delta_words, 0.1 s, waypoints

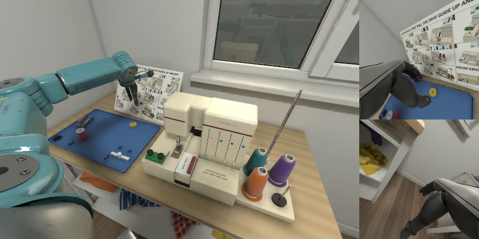R 441 663 -140, 0 100 0, 68 0 74, 96, tips 15 -12 123, 21 106 124, 4 106 125. L -212 355 626, 6 100 3, 50 0 -87, 48, tips 15 -15 124, 24 -78 125, 7 -78 125. Base. Head 43 37. Camera 1341, 0 60 80, 100 0 0

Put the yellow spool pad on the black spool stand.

R right 0 L left 23 down 50 away 17 ccw 8 tipleft 1 open 1t500501500i500500500 B500501500 E498500
